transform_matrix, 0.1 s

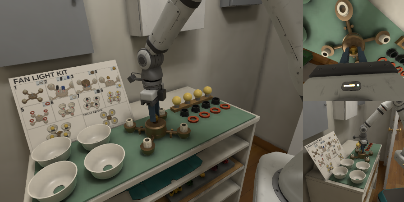R 524 -107 89, 0 -1 -100, 11 -99 1, 25. Base. Camera 216 378 429, 49 -76 -43, -85 -52 -7
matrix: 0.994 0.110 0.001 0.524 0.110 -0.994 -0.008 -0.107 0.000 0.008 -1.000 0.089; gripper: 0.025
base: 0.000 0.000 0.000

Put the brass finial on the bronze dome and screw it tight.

matrix: 0.995 0.102 0.001 0.524 0.102 -0.995 -0.008 -0.107 0.000 0.008 -1.000 0.089; gripper: 0.040
